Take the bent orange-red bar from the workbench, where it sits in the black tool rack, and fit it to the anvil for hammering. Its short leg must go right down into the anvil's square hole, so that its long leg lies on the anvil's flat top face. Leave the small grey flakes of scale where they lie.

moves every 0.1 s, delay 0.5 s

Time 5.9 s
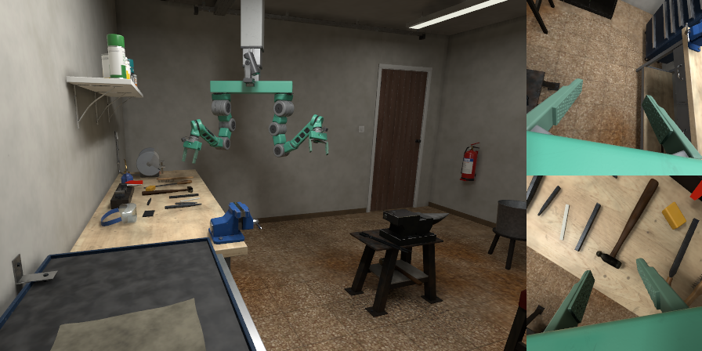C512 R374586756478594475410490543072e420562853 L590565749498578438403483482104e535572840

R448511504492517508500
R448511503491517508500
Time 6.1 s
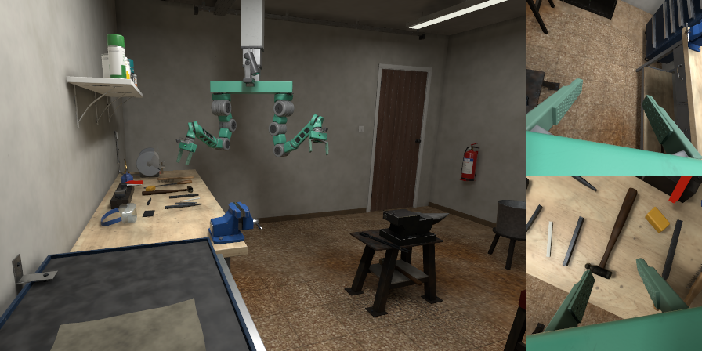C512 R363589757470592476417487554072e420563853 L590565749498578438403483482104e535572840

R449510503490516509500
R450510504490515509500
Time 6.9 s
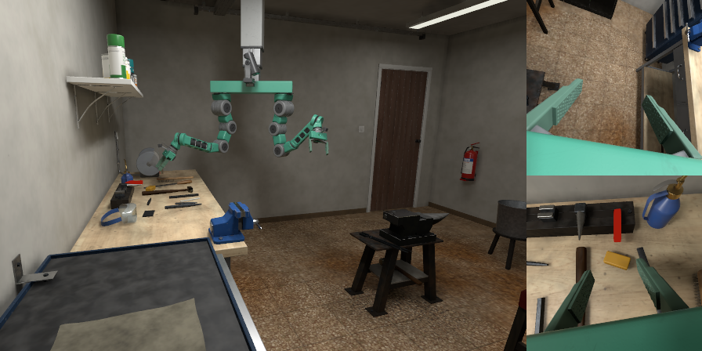C512 R321598761440577478455490589072e417567848 L590565749498578438403483482104e535572840

hold
hold
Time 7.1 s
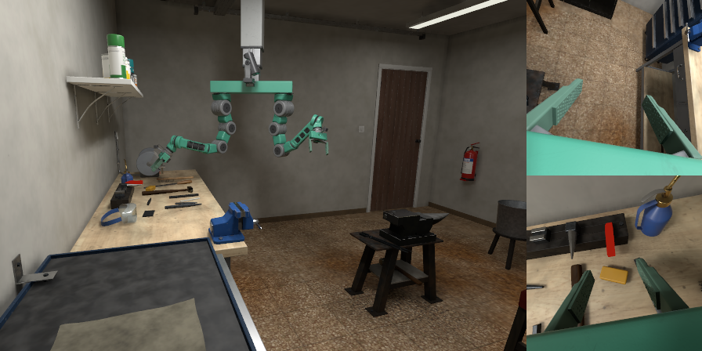C512 R311600762434572479464495593072e415567846 L590565749498578438403483482104e535572840

hold
hold
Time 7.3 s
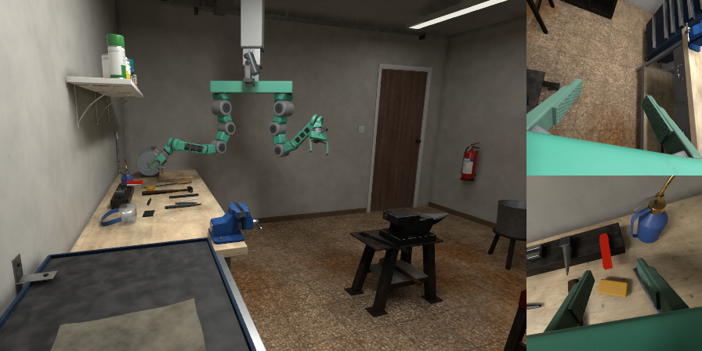C512 R304601762430569479471499596072e413568844 L590565749498578438403483482104e535572840

R493504495500500500493
R485508489499500501480
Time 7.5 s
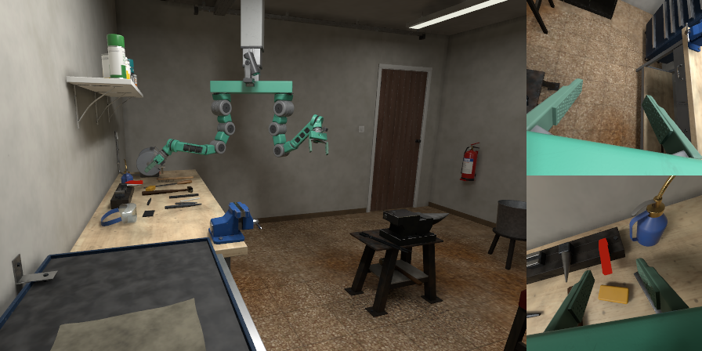C512 R302601762429567480472500596072e412568843 L590565749498578438403483482104e535572840

R472515480499500502500
R464520475499499503475
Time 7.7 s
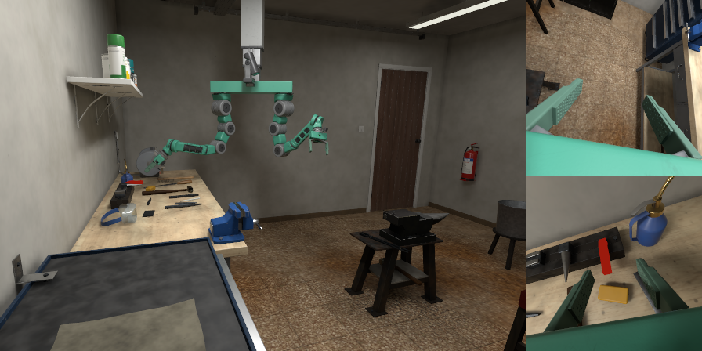C512 R302601762429567480472500596072e412568844 L590565749498578438403483482104e535572840

R463525475499499503500
R467526480499499503500
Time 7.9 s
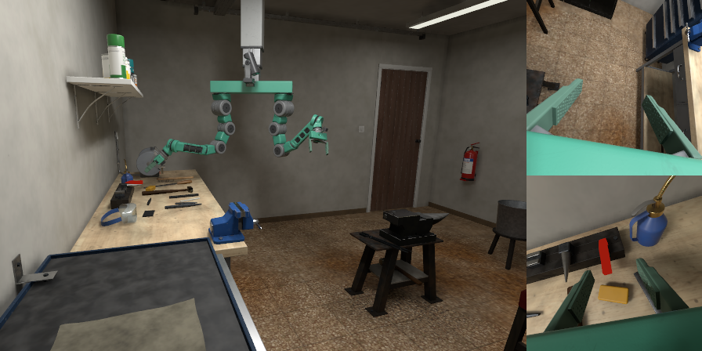C512 R302601762429567480472500596071e412568844 L590565749498578438403483482104e535572840

R475525486
R481521491
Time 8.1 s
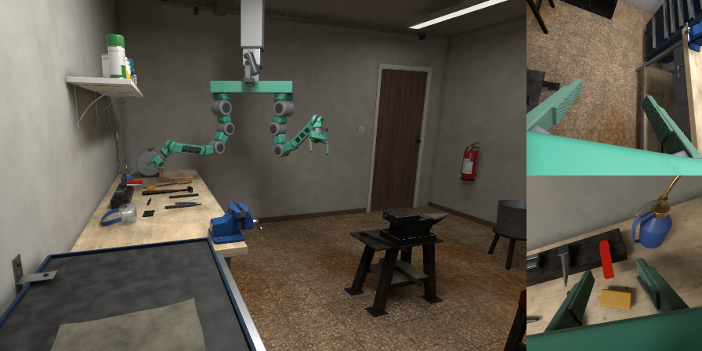C512 R298604759428566479472500596071e410568841 L590565749498578438403483482104e535572840

R487515494
R492511497
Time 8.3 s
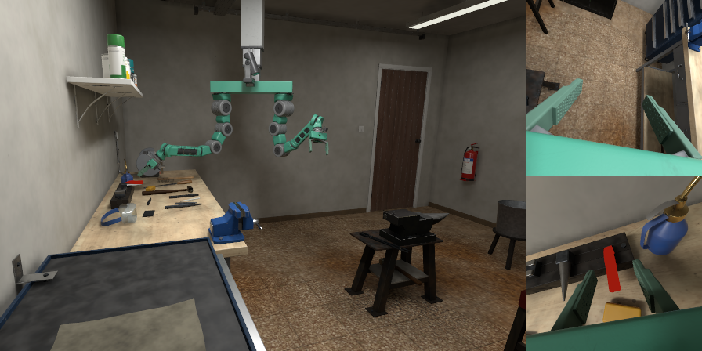C512 R290608754427565479472500596056e405567836 L590565749498578438403483482104e535572840

R497505499
R500503500
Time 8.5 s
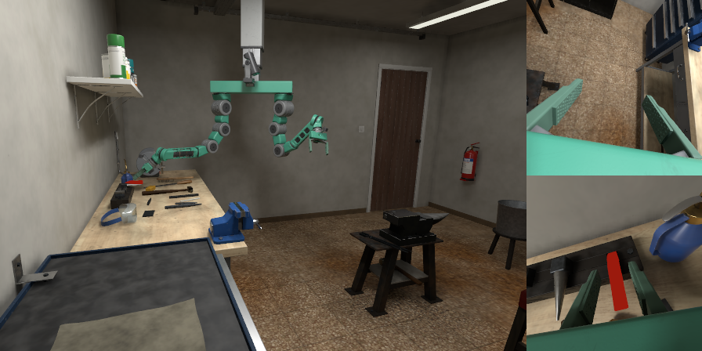C512 R284614750426563478471500596047e399566831 L590565749498578438403483482104e535572840

hold
hold
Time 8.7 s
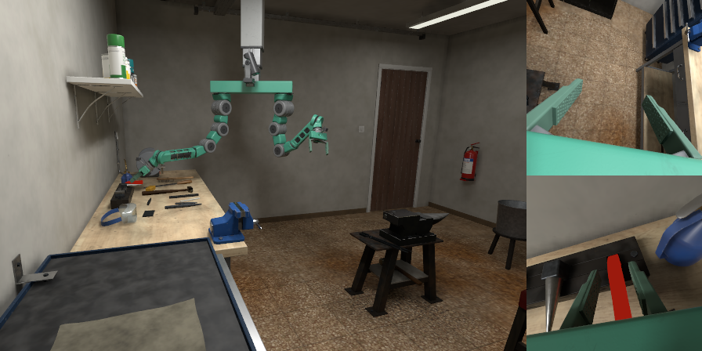C512 R280618749426563478471500596047e396564828 L590565749498578438403483482104e535572840

hold
R500498501
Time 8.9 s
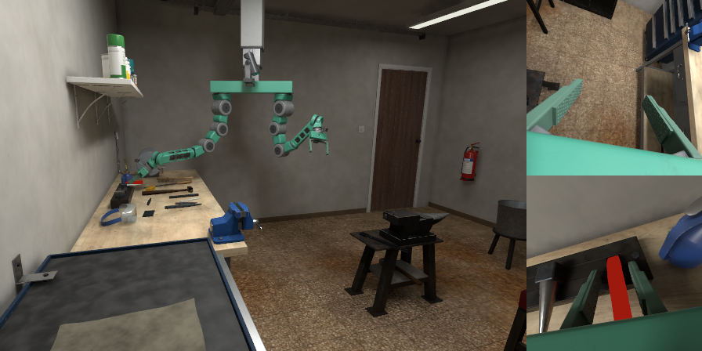C512 R279620748426563478471500596047e394564827 L590565749498578438403483482104e535572840

R499498501500500500460
R499498501500500500460
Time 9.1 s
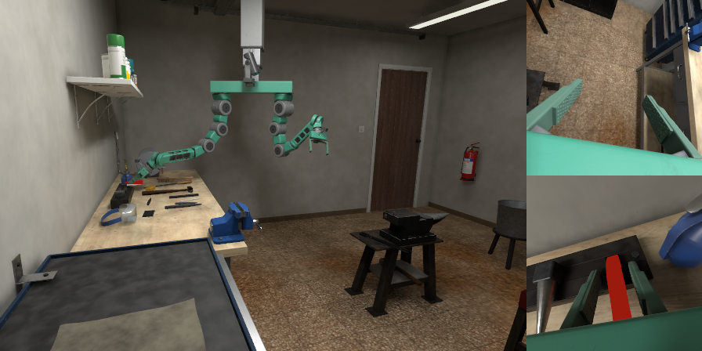C512 R279620748426563478471500596047e394563826 L590565749498578438403483482104e535572840

R500500500500500500460
R500500500
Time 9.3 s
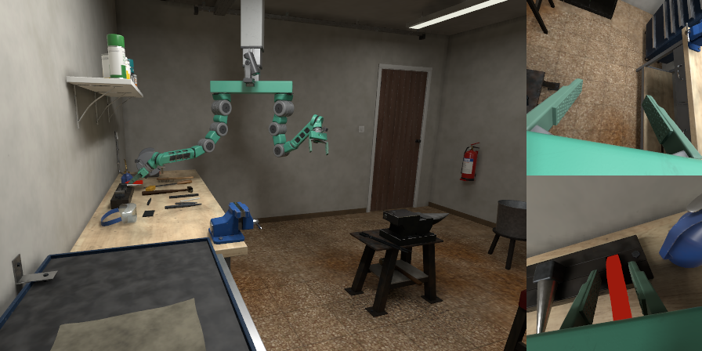C512 R279620748426563478471500596047e394564826 L590565749498578438403483482104e535572840

R500500500500500500461
hold
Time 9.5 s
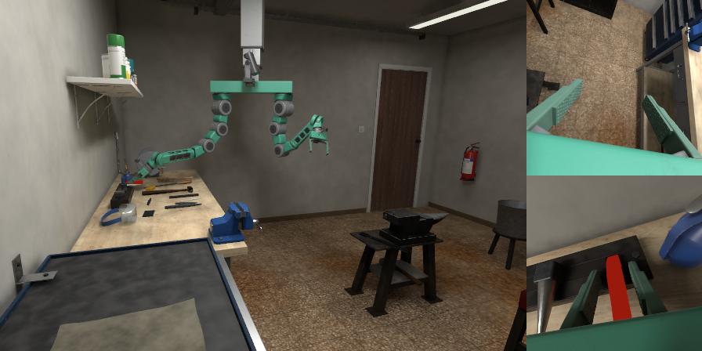C512 R279620748426563478471500596047e394564827 L590565749498578438403483482104e535572840

R500500500
hold
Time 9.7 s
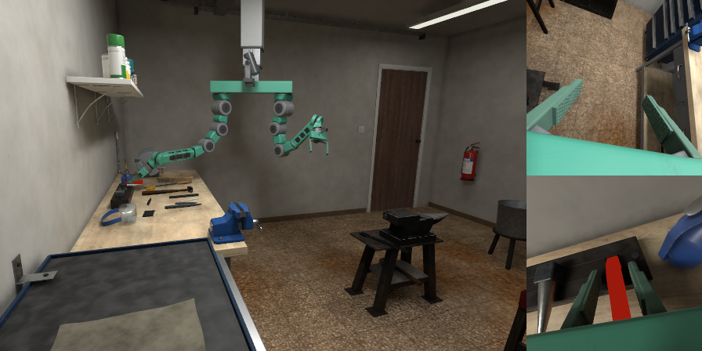C512 R279619748426563478471500596043e394563827 L590565749498578438403483482104e535572840

hold
hold
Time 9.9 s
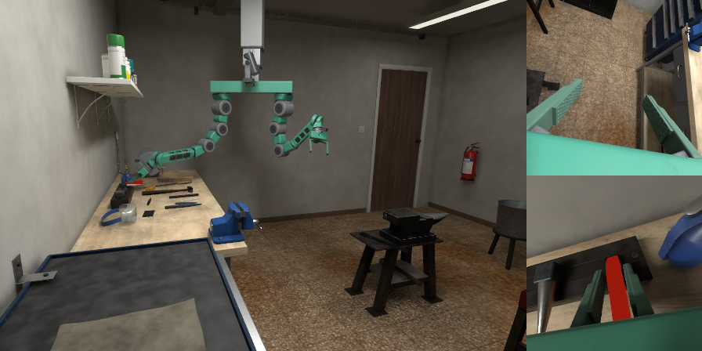C512 R279620748426563478471500596026e394564827 L590565749498578438403483482104e535572840

R500499500
R500495500
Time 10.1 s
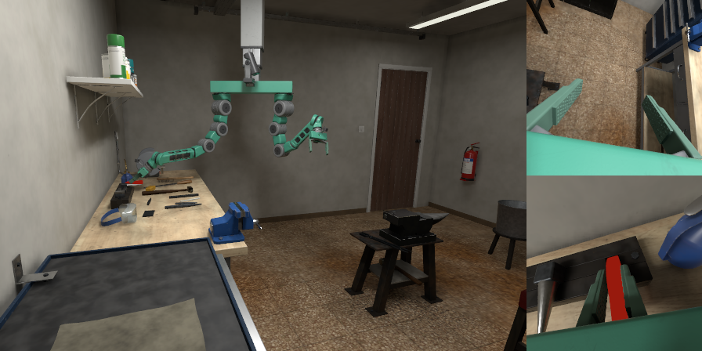C512 R279620748426563478471500596022e394564827 L590565749498578438403483482104e535572840

R500490499
R499479498
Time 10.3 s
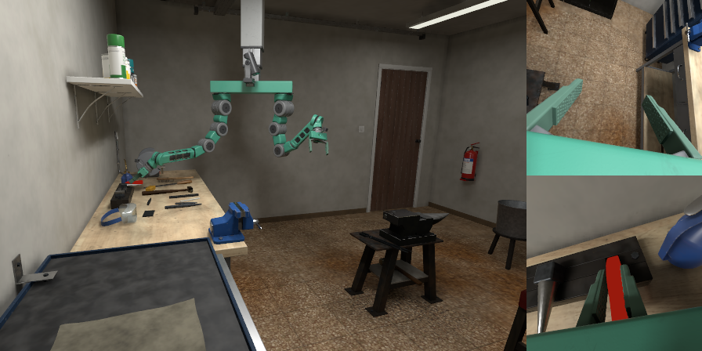C512 R279620748426563478471500596021e394564827 L590565749498578438403483482104e535572840

R499469498
R499459498
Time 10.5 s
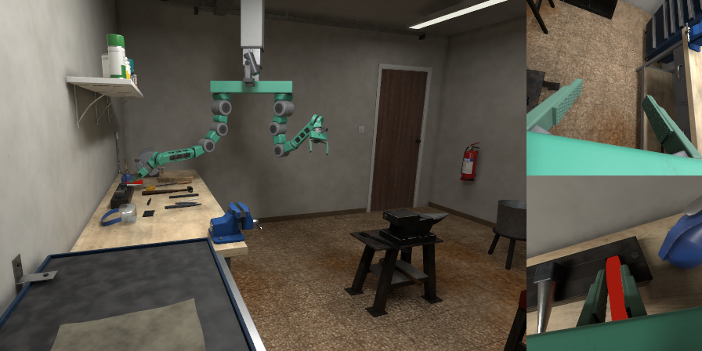C512 R279620748426563478471500596021e394564827 L590565749498578438403483482104e535572840

R501455501500501500500
R510456509500504500500
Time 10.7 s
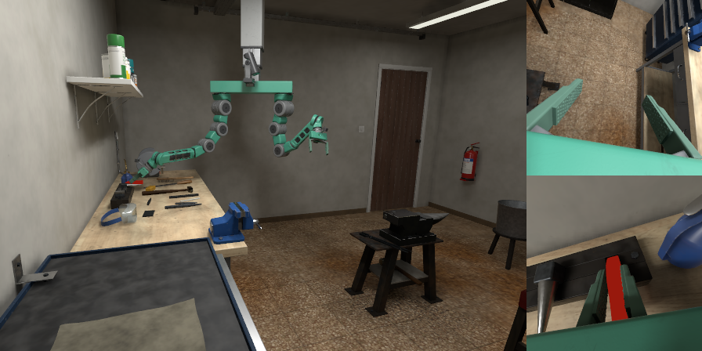C512 R279619749426563478471500596021e394564827 L590565749498578438403483482104e535572840

R522460518500509500500
R536473528500513500500
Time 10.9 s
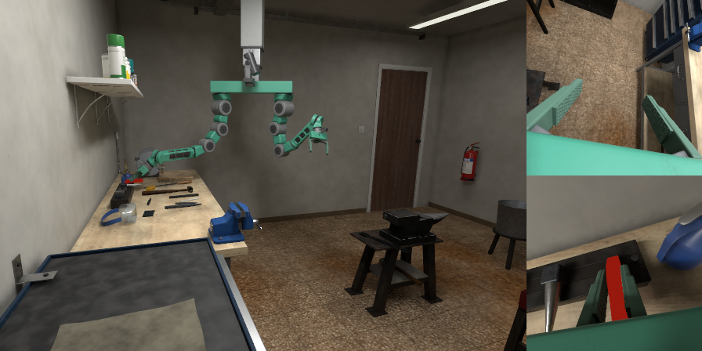C512 R279615748426563478471500596021e394563827 L590565749498578438403483482104e535572840

R543485535500515499500
R547495538500515499500
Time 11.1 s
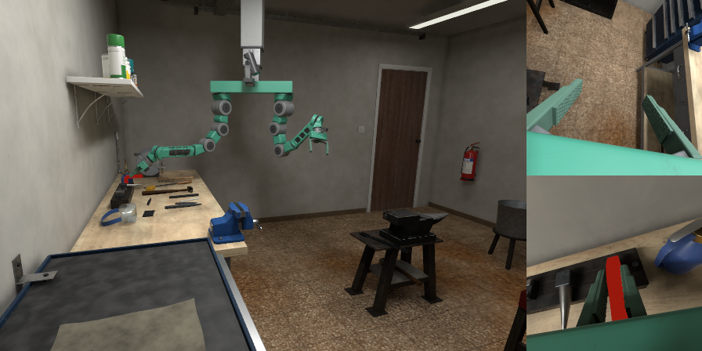C512 R279607748426563478471500596021e394563827 L590565749498578438403483482104e535572840

R547497539500516499500
R548498538500516500500
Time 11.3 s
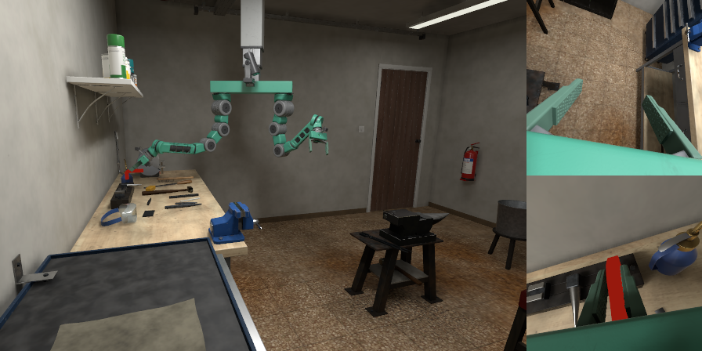C512 R282598750425564480475500597021e396563828 L589565749498578438403483482104e535572840

R548498538500516500500e524506527
R549499539500516499500
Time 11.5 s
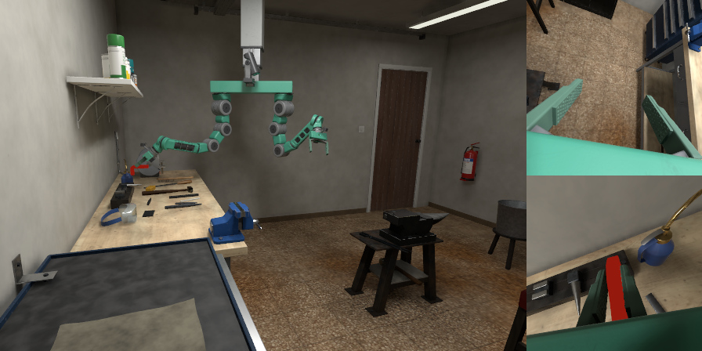C512 R290593757424564488484500599021e401564832 L590565749498578438403483482104e535572840

R549499539500516499500
R549498538500516499500
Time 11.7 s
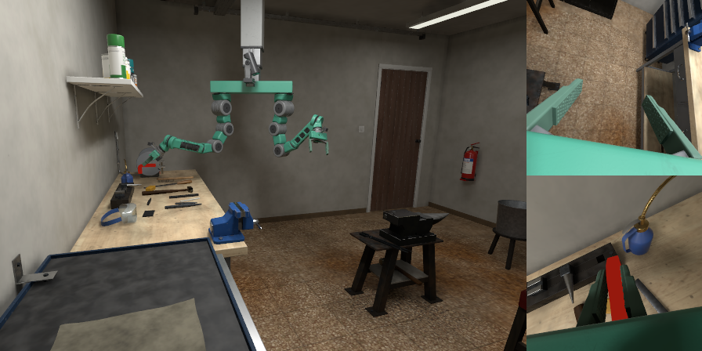C512 R300593764424565495494501600021e407566837 L590565749498578438403483482104e535572840

R549499538501516499500
R547499537501516499500
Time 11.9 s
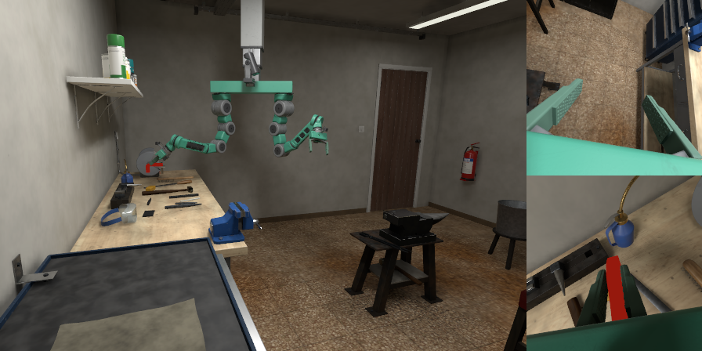C512 R310593772424565503505501600021e413567843 L590565749498578438403483482104e535572840

R544499535500515499500
R534499527500511500500
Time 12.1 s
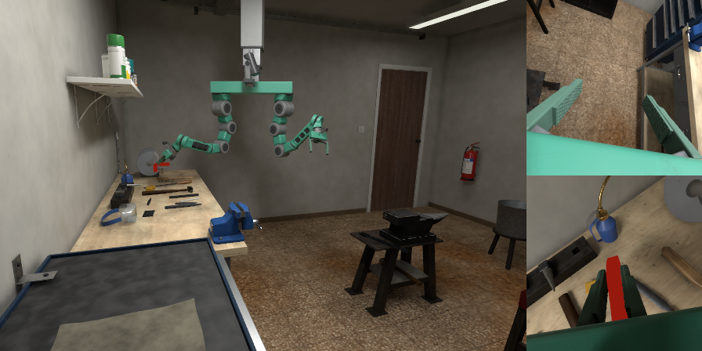C512 R320593780426566512516501599021e418568848 L590565749498578438403483482104e535573840

R522499518500508500500
R511499509
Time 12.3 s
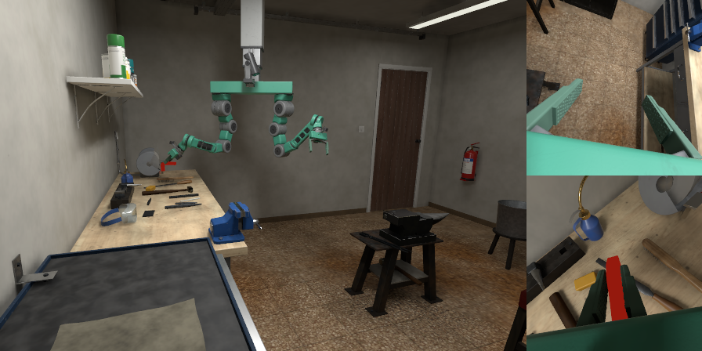C512 R330592788428566519527501596021e422567854 L590565749498578438403483482104e535573840

hold
hold
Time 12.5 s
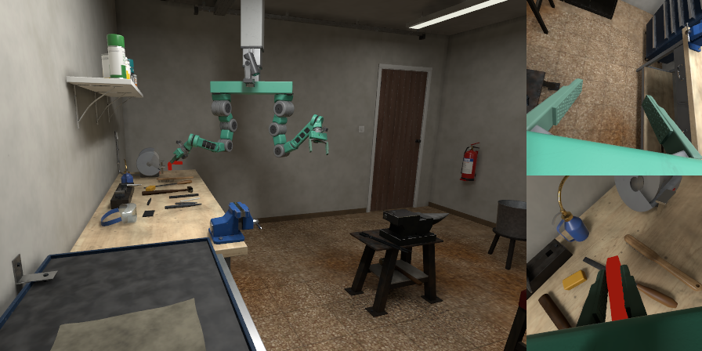C512 R339592795431567527537500593021e424566860 L590565749498578438403483482104e535573840

hold
hold
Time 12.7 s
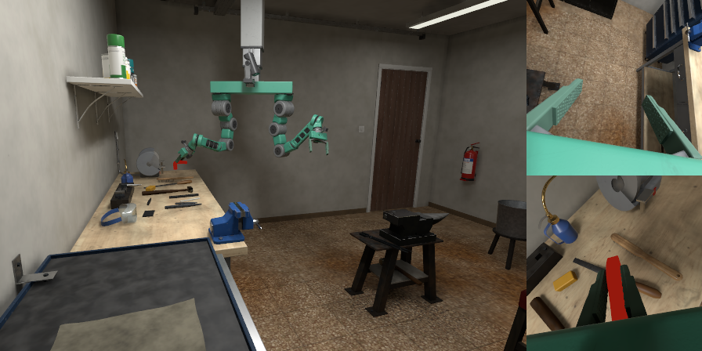C512 R346592800433567531543500590021e426565865 L590565749498578438403483482104e535573840

hold
B500503501
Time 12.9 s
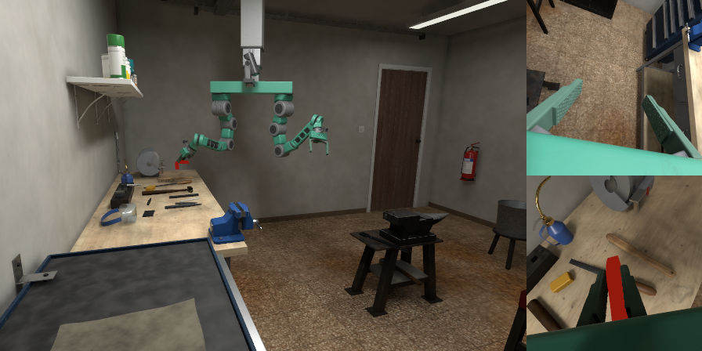C512 R348592801434567533545500589021e426565866 L590565749498578438403483482104e535573840

B500507502
B500511503
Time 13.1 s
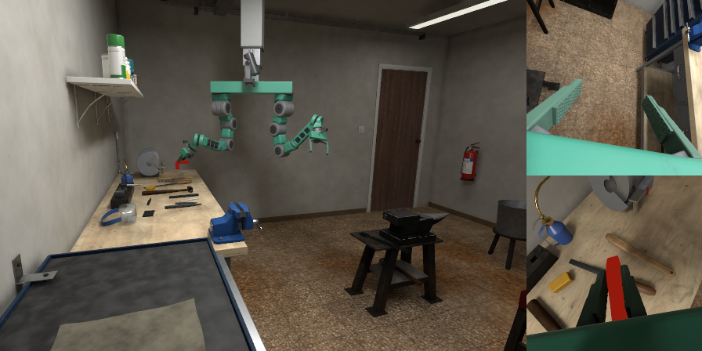C512 R348592802434567533545500589021e426565866 L590565749498578438403483482104e535573840

B500514504
B499517505
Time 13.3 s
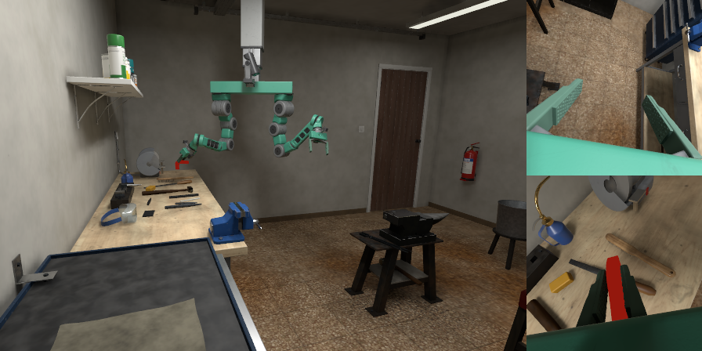C512 R348592802434567533545500589021e426565866 L590565749498578438403483482104e535573840

B499521506
B499524507
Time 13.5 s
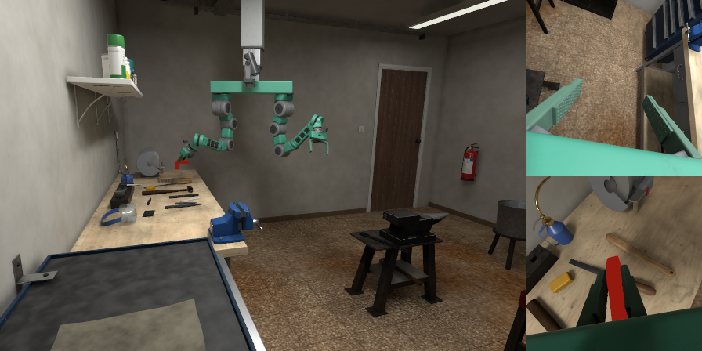C512 R348592801434567533545500589021e426565866 L590565749498578438403483482104e536573840

B500527507
B500531508
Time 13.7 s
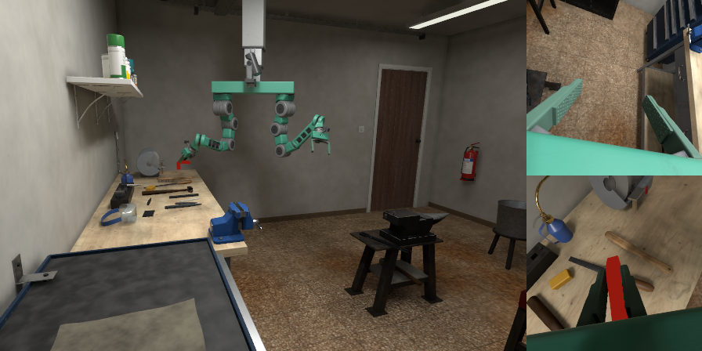C512 R351592800434567533545500589021e429565866 L593565749499578438403483481104e538573840

B499534510
B498537511
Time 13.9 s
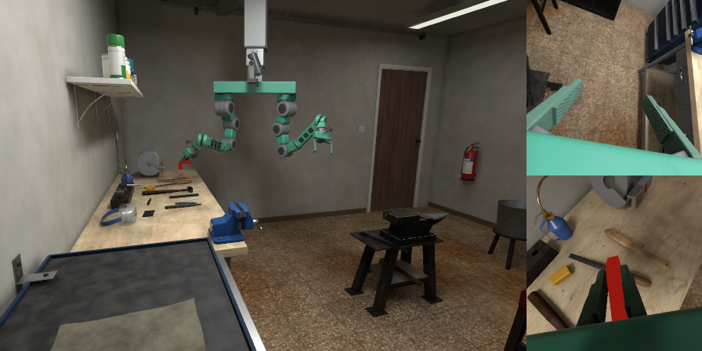C512 R355592799433567532544500590021e432565865 L598565750499578438403483480104e541573840

B499540512
B499543512
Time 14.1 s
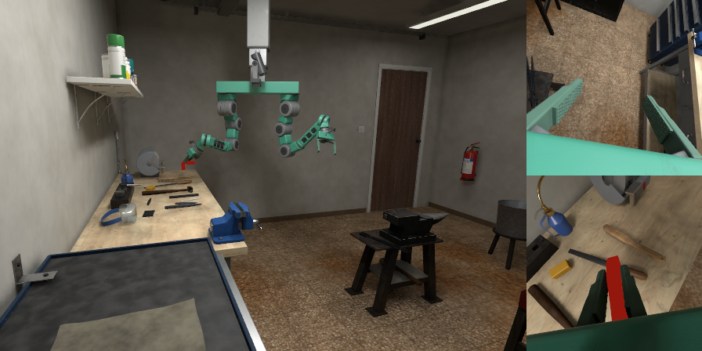C512 R361592797433567532543500590021e437565864 L604565751500578438404483479104e546573840

B499546513
B498549514
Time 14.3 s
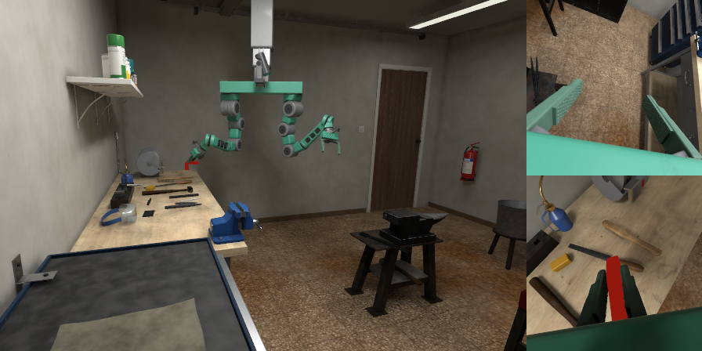C512 R368592795433567531542500591021e443565863 L612565751500578438404483478104e553573840

B498552515
B498554515
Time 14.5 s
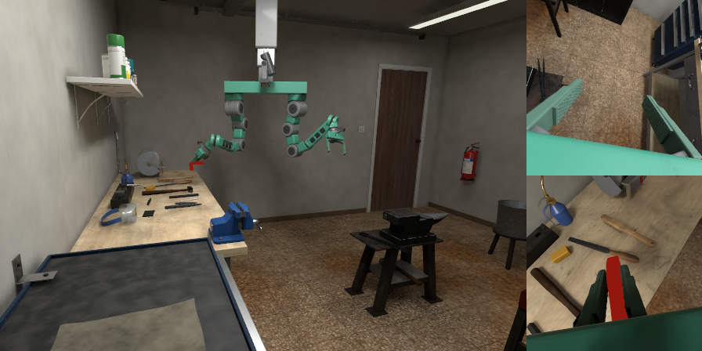C512 R377592793432567530541500591021e450565862 L622565753502578438404483477104e560573841

B498556516
B498559517
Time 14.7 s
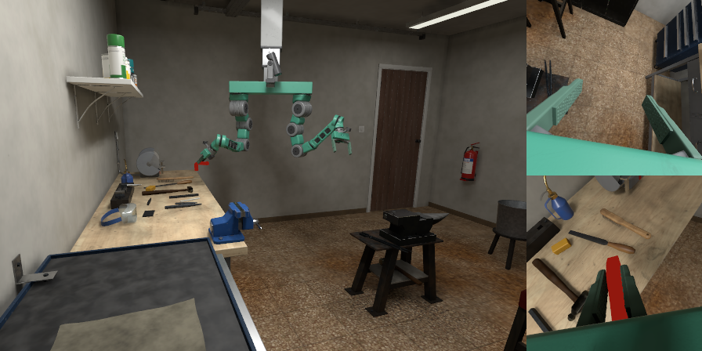C512 R387592790432567529539500592021e459565861 L632565755503578438405483475104e569573842

B498562518
B498564518
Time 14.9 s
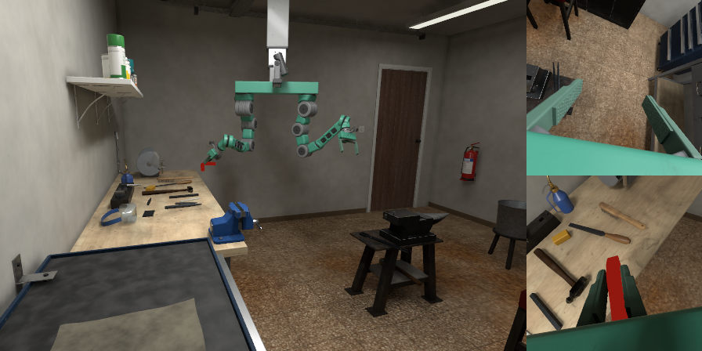C512 R399592787431567527537500593021e469565860 L645565757504578438405483473104e580573843

B498566518
R500499500 B498567519
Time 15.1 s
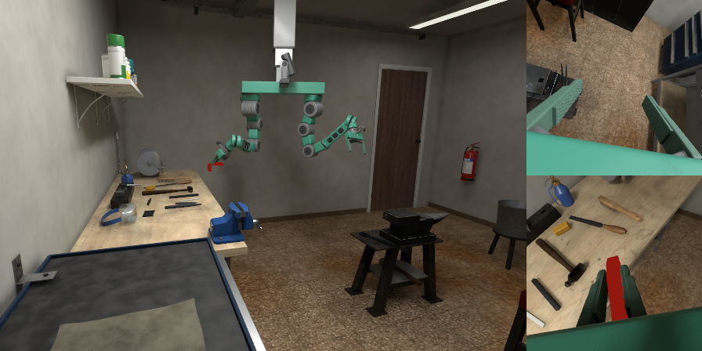C512 R412592785430567526535500594021e480565858 L659565760505578438406483471104e591573844

B497569520
B497570520
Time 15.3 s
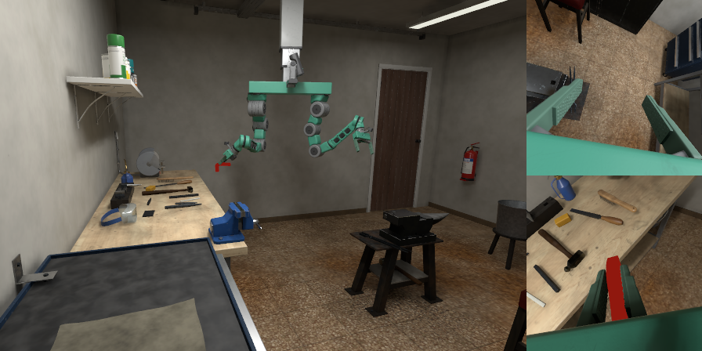C512 R426592782430567524532500595021e492565857 L673565764507578438407483468104e603573846

B497572520
B497573521
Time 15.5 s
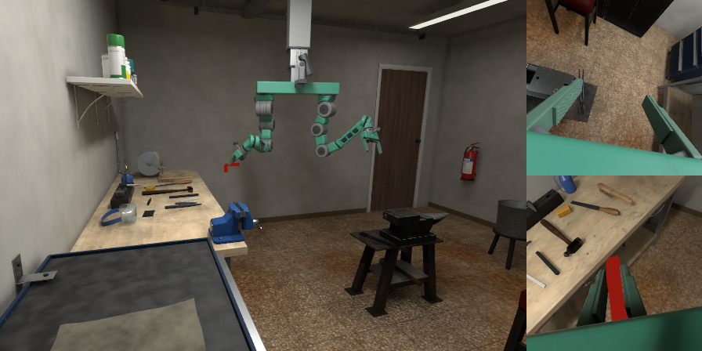C512 R442592780429567522530500595021e505565857 L689565768509578438408483466104e617573848

B497574522
R500499500 B497575522
